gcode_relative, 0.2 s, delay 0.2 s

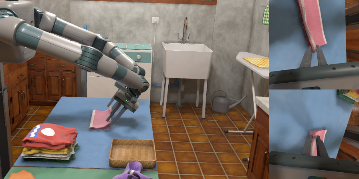R 565 -94 831, -58 4 -81, -81 3 58, 18. L 550 124 831, -58 -6 -81, -81 2 58, 18. Base. Camera 689 -1603 1476, 0 96 -30, 100 1 3

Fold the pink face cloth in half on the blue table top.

T1 G91 G1 X-0.4 Y0.0 Z1.0 A0.0 B-0.3 C0.0 S17.7
T2 G91 G1 X-0.4 Y0.0 Z1.1
